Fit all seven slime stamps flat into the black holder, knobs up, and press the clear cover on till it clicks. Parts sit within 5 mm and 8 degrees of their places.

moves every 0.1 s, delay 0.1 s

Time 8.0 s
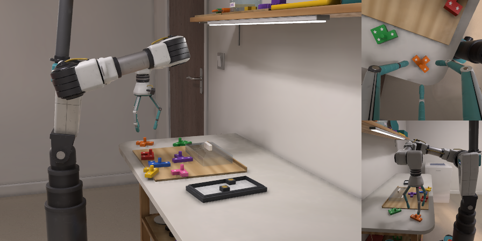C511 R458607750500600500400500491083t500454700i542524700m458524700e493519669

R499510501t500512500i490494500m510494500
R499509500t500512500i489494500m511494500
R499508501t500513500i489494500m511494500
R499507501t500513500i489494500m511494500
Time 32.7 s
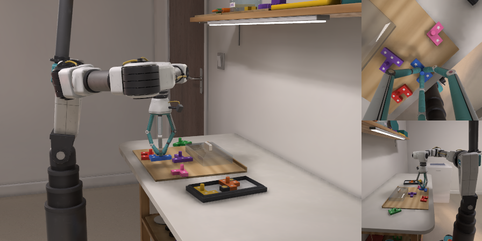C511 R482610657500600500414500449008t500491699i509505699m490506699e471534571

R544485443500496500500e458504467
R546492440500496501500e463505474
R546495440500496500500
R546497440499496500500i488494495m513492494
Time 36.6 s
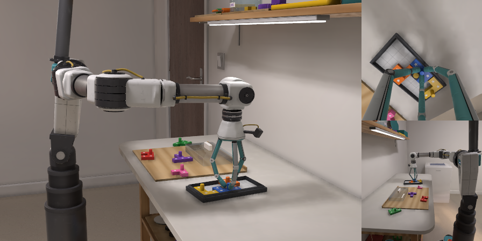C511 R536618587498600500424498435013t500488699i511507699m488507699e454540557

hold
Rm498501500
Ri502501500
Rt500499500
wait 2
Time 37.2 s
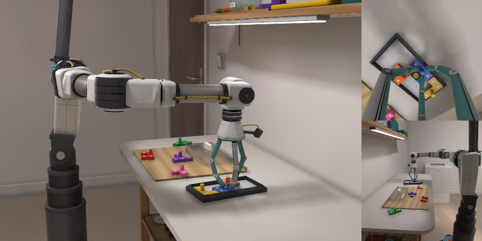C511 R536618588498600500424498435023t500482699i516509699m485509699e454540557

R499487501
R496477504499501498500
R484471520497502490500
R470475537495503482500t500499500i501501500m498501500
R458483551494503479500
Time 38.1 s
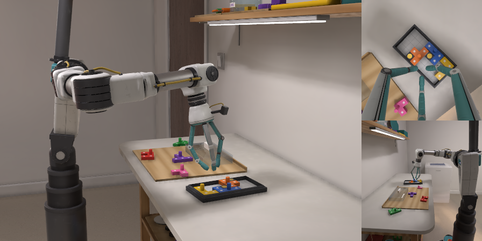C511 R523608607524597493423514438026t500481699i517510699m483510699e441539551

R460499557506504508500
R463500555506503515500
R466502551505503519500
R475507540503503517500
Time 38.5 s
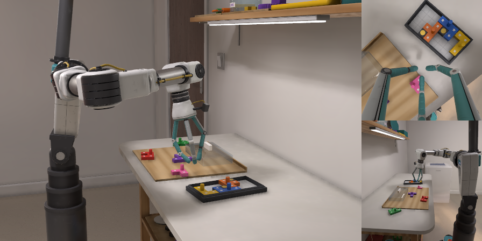C511 R508608626518598497419513443026t500481699i517510699m483510699e448537554

R483511527502502513500
R491509513501501507500
R495504505
hold
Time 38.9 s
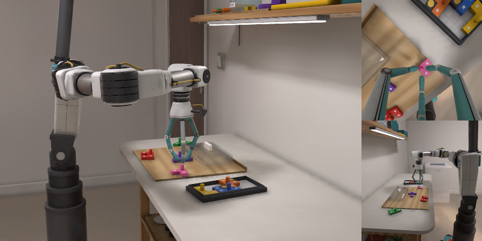C511 R500611638501600500416501445026t500481699i517510699m483510699e458537560

hold
R499505501
R499511501t500502500i498498500m502499500
R498515501i496497499m504497499
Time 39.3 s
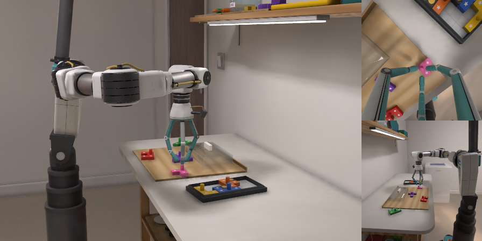C511 R500613638500600500416500445026t500481699i517510699m483510699e458537560

R498514500t500507498i491494497m509494497
R498509500t500501500i499499500m501499500
R499505501t500505499i494497499m505497499
R499502501t500497502i504503502m496502502
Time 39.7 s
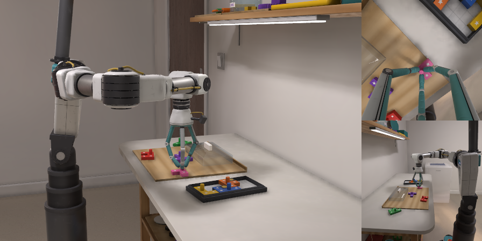C511 R500617638500600500416500445014t500486698i511506698m489506698e458539560

Rt500498501i503502501
Rm496503501
Rt500503500i498499500m502499500
Rt500505500i496498500m504498500
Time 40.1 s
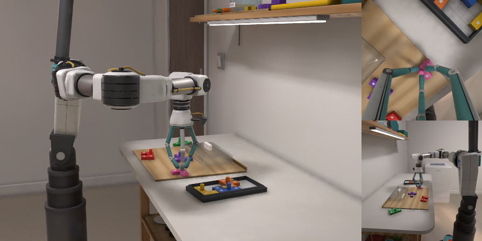C511 R500618638500600500416500445020t500484700i514508699m486508699e458539560

Rt500505500
Rt500505500i496498500m504498500
Rt500501500i496498500m504498500
Rt500502499i499499499m502499499
Rt500507498i493495497m508495497
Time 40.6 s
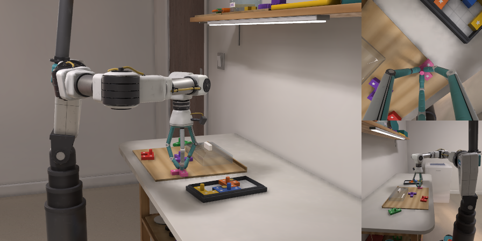C511 R500618638500600500416500445010t500489700i510506700m490506700e458539560

Rt500512496i487492494m514492494
Rt500514494i483490492m517490492
hold
Rt500512495
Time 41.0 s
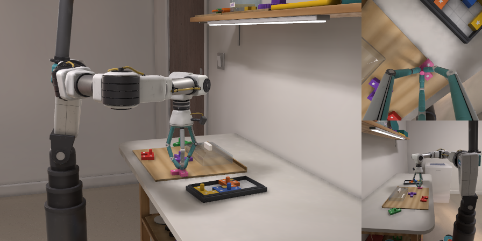C511 R500618638500600500416500445008t500491699i509506699m491506699e458539560

hold
hold
R505493494500507500500
R511487486500516500500
R522483472500530501500e486496491
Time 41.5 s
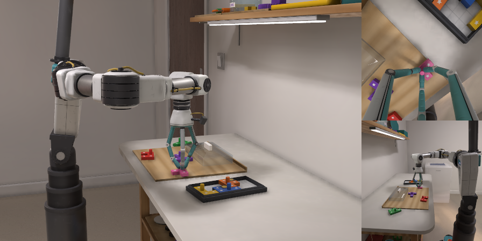C511 R501617637500600500414500448008t500491698i509505699m491506699e458539559

R529484462500542501500e485497491
R536485454500550501500e485497491
R537487451499553500500
R538487450499553500500
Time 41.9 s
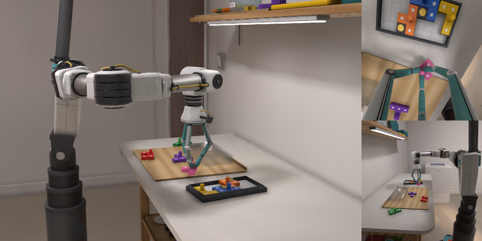C511 R511612623499600501400499495008t500491698i509505699m491506699e453538557

R538488451499553500500
R537490452499552500500
R534494456499548500500
R525504467499536500500
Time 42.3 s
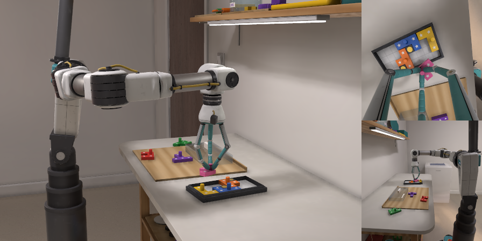C511 R525609606499600501417498556008t500491698i509505699m491506699e452538556

R515513480499523500500
R506513492i483491493m516490493
hold
hold
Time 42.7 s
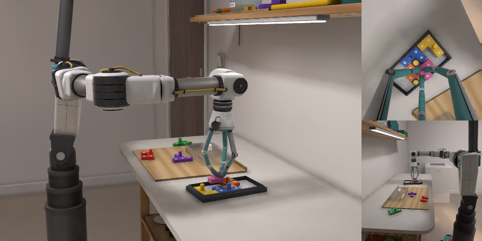C511 R530612599498600501435498576008t500491698i509506699m491505699e453539556

R499498501
hold
hold
R499500501501499500500
R499502501502498501500
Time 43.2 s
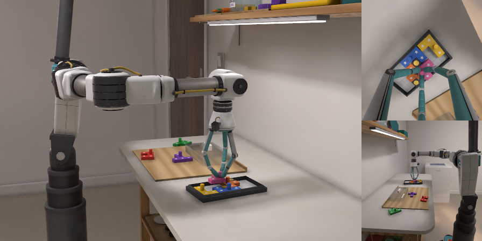C511 R531613599498600501435498576008t500491698i509506699m491505699e453539556

R499504501
R499505501e502500501
R499505501e502500501
R499505501e502500501
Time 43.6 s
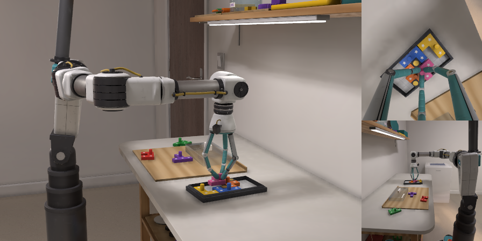C511 R531614599497600502434496575008t500491698i509506699m491505699e453539556

R500506501e502502501
R500506501e503500502
R500506501500499500500e503501502
R499504501e502503501
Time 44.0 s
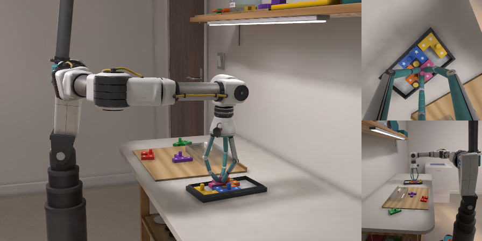C511 R531617599497600502434496575008t500491698i509506699m491505699e453539556

R499502501e502503501
Rt500511496m517490492
hold
hold
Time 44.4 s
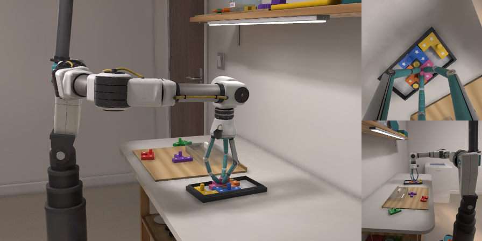C511 R531618599497600502433496574008t500491698i509506699m491505699e453539557

R499499501
hold
Rt500509497i486493494m514492494
Rt500503499i495497498m505497498
Rt500499500i501500500m499500500
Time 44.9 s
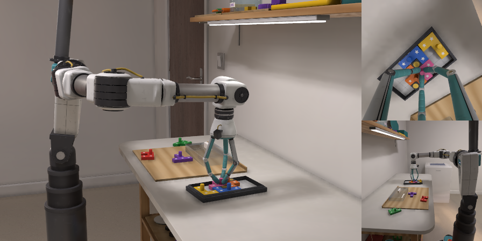C511 R531618599497600503433496574008t500490699i509506699m491505699e453539557

Rt500499500i501501500m499501500
Rt500498500i501501500m499501500
Rt500498500i502501500m498501500
Rt500496500i503502500m497502500
Rm497502500
Rt500497500i502501500m497501500
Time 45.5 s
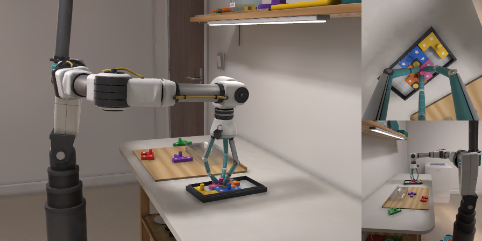C511 R531618599497600503433496574017t500486699i513508699m487508699e453539557

Rt500498500i502501500
hold
Rt500499500
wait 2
R499486501
R497474504499500498500
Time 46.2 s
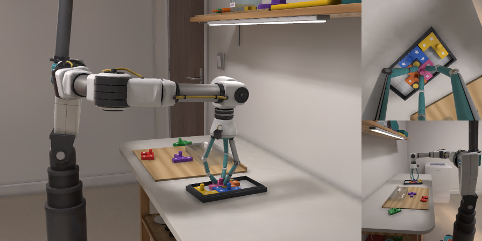C511 R531618599497600503433496574022t500483699i515509699m485508699e453539557

R490467520497498489500
R480470538494495479500t500498500i502500500m498501500
R471480555493493471500
R467488564494491469500
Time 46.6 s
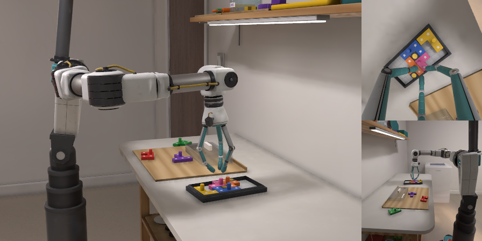C511 R528609606512599498431510572024t500482699i516509699m484509699e449538554

R467496568497490473500
R468499570499490480500e507497503
R469500570502490488500e520494510
R471500570503489495500e532492518
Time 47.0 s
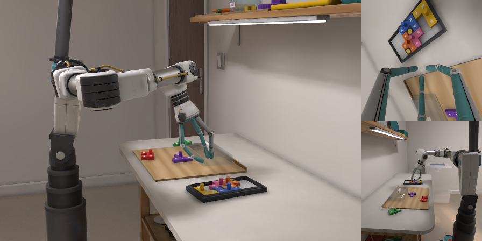C511 R520607629543590497431535563026t500481699i517509699m483509699e446538553

R472500569504489501500e539493525
R473501569503489507500e546490531
R474500569501489514500
R476501569499489521500
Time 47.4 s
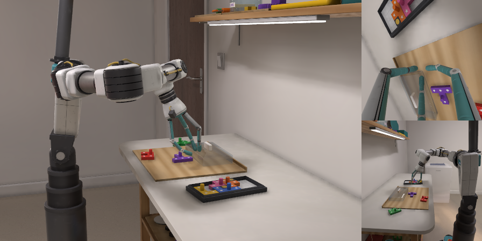C511 R510607653541591506423531555026t500481699i517509699m483509699e460534561

R479502567496490527500
R481503563494491529500
R485506549493493524500e542501557
R489510534495495516500
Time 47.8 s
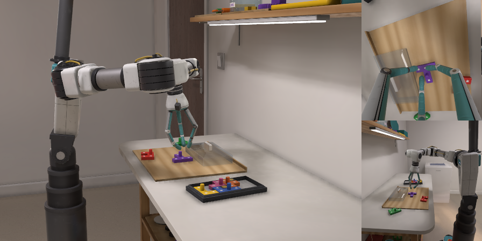C511 R501609676511599504411508544026t500481699i517509699m483509699e481532582

R494509516497498508500
hold
R499500501
hold
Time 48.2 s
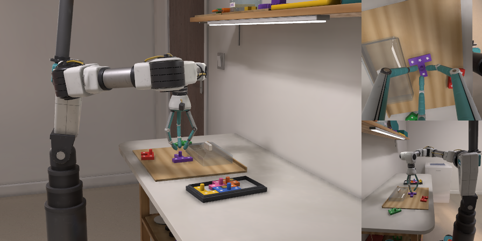C511 R499612682500600500409500542026t500481699i517509699m483509699e489532594

hold
R499505501500500500500
R499511501t500501500i498499500m502499500
R499515500i497499499m503499499
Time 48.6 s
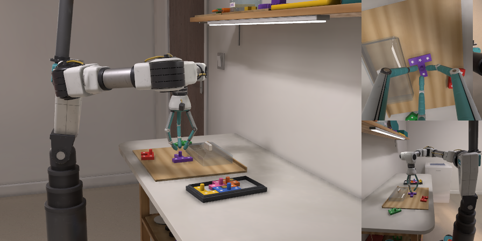C511 R499612682500600500409500542026t500481699i517509699m483509699e489533594

R499513501t500506498i492496497m509495497
R499509501t500502500i499500500m501499500
R499505501t500502499i496498499m504498499
Rt500498502i503502502m497502502
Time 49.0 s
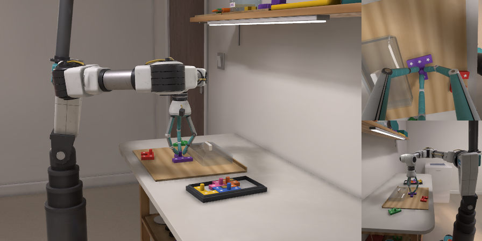C511 R499617682500600500409500542016t500485698i512507698m488507698e489535594

R499500501t500501500i498499500m502499500
Rt500506499i493496498m508495498
Rt500503501i498499501m502498501
Rt500502501i503502501m498501501
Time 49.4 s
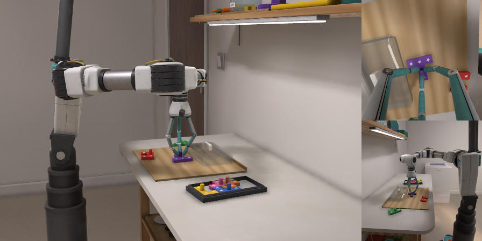C511 R499618682500600500409500542010t500487698i510506698m491505698e489535594

Rt500500499i499499500m502500500
Rt500508497i489493496m512494496
Rt500512495i482489493m518490492
Rt500512496m516490493
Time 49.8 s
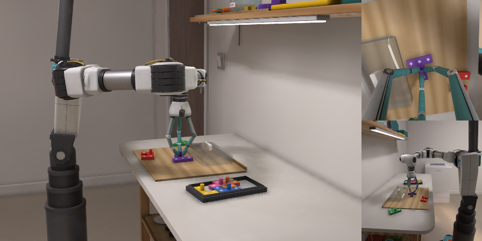C511 R499618682500600500409500542009t500488698i510505698m492505699e489535594

Rt500512496
Ri484492494
hold
hold
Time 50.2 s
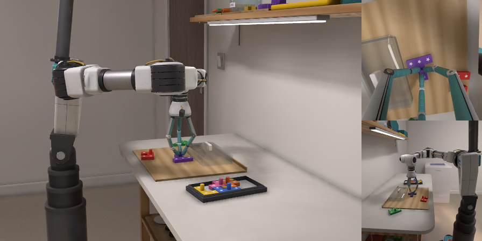C511 R499618682500600500409500542008t500489698i509505698m492504698e489535594

R499486501
R499473498500497500500
R502463486500485500500
R505465472500470500500
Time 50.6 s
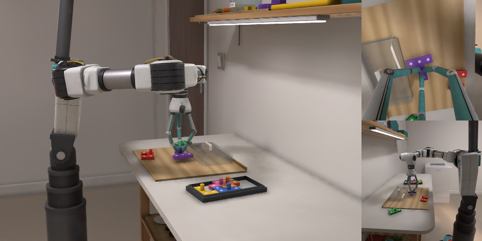C511 R499612681500600500408500540008t500489698i509505699m492504698e489534594

R509473458500457500500e475495463
R510483452500450500500e471500459
R511490450500447500500e469504459
R511494449499446500500e468505461
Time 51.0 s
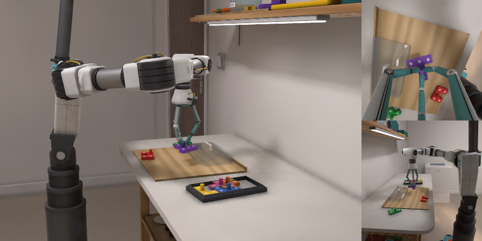C511 R502604667500600501400500491008t500489698i509505699m492504698e481531583

R511496449499446500500
R511498450499446500500
R510499450500446500500i484490493
R511499450500446500500
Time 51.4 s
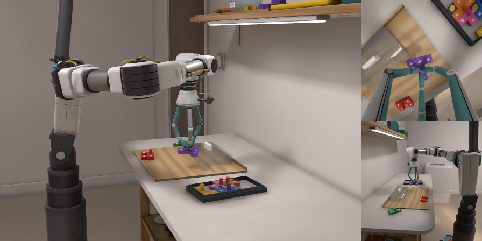C511 R506603649499600500426500433008t500489698i509505699m492504698e470533570

R511499449500446499500
R510499449499446499500
R511499449499446499500
R511499450499446500500e471503481
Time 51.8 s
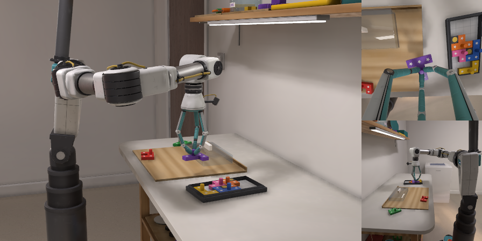C511 R510603631500600500481500402008t500489698i509505698m492504698e459537561

R511500450499446500500e472503483
R510501450499446500500e475503486
R510502450500446500500e474505486
R511503450500446500500
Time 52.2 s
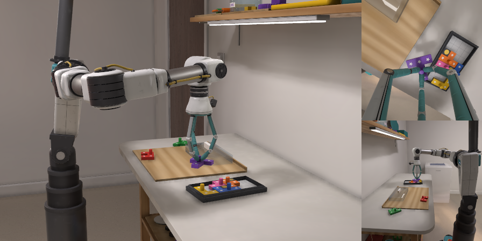C511 R514604613500600500544500410008t500489698i509505698m492504698e450538555

R511505451500447500500
R510509454499451500500
R506517467499464500500
R503522482499479499500
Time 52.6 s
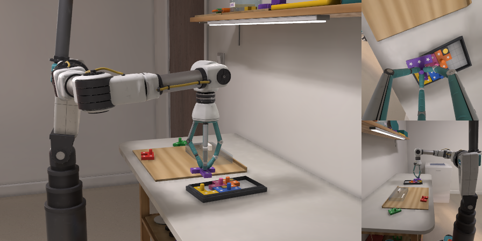C511 R519606596499600500587501452008t500489698i509505698m492504698e443539551

R500518494
hold
hold
R499499502500500500500
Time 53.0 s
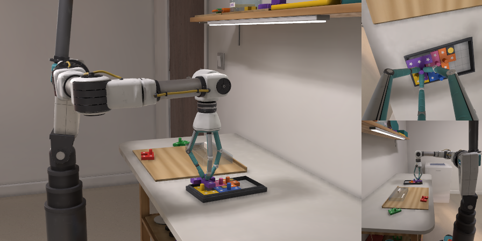C511 R519612593500600499593500462008t500489698i509505698m492504698e441541550

hold
hold
R498499502502500500500
R498500502
R498501501502500499500
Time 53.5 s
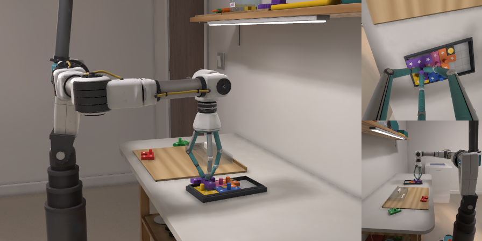C511 R519613593500600500593500463008t500489698i509505698m492504698e441541550

R499502501
R499503501
R499504501
R499505501
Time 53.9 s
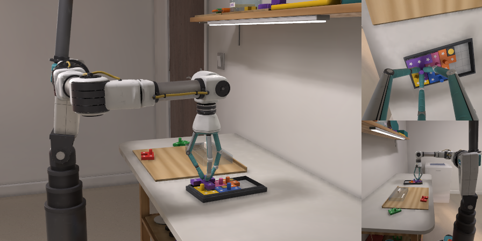C511 R519614594501600502593500463008t500489698i509505698m492504698e440541550

R499506501
R498506501
R498506501
R499505501
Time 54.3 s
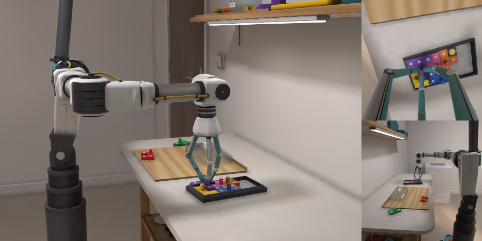C511 R519616594501600502593500463008t500489698i509505698m492504698e440542550

hold
Rm514491494
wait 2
Rt500507498i489494496m509494497
Rt500502499i497499499m502499499
Rt500499500i501500500m499500500
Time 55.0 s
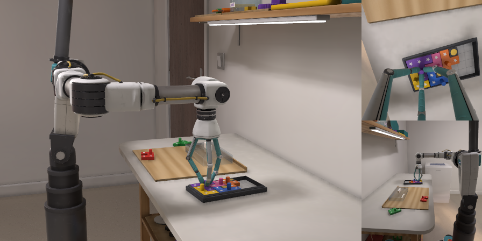C511 R519618594501600502593500463009t500488698i510505699m491505699e440542550

Rt500499500i501501500m499501500
Rt500498500i502501500m499501500
Rt500498500i502501500m498501500
Rt500497500i503501500m498501500
Ri503502500m495503500
Ri503502500
Rt500498501
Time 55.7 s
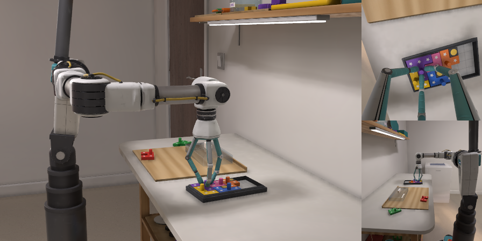C511 R519618594501600502593500463019t500484698i514508699m487507699e440542550

Rm498501500
Ri501501501
Rm499501501
hold
Rt500499500
hold
R498495501t500500501i499500500m501499500
R497484503
R493474511499501497500t500501500
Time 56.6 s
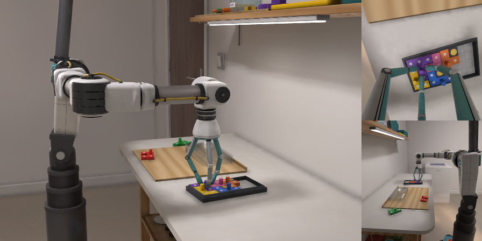C511 R519618594501600502593500463025t500481699i516509700m484509700e440542550

R483472531498502492500
R471477550496504486500t500499500i501500500m499501500
R463485564497506484500t500498500
R461490569499506484500
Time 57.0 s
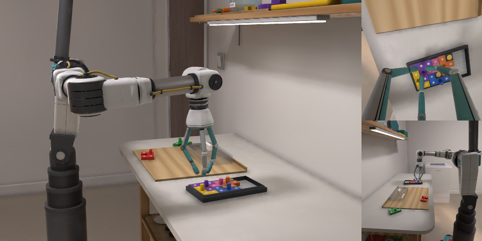C511 R515610602509600500592492461023t500482699i516509700m485509700e437541549

R461494570502506488500e510495503
R462496569504506491500
R463496568505506495500
R464497568506506499500
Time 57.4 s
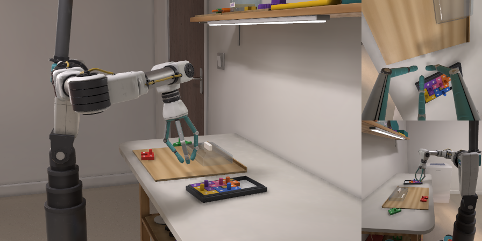C511 R503607625525597498586477454026t500480700i516509700m484510700e441539550

R464497568507505501500
R464498568508505503500e550492532
R464498568507505505500e555490541
R465498568506506508500e558489549
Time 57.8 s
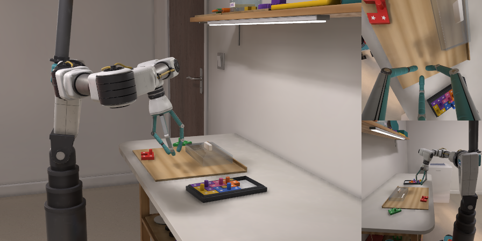C511 R491606649526596503582479447026t500480700i516509700m484510700e458537560

R466498570503506512500e562492560
R467499569501506515500e559496570
R468501568498506516500e554497578
R471505561496505515500
